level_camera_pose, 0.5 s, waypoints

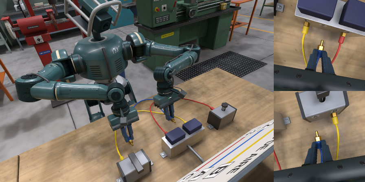R -85 557 433, 11 97 -23, -89 0 -45, 13. L 100 558 538, 13 97 -21, -85 0 -52, 13. Base. Camera 632, -6 59 80, 100 9 0
R479639358511597477411500455013 L525640385513597479415500448013 B500500500

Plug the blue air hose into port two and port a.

R480645356513597477413500451000 L526645382512597477412499452000
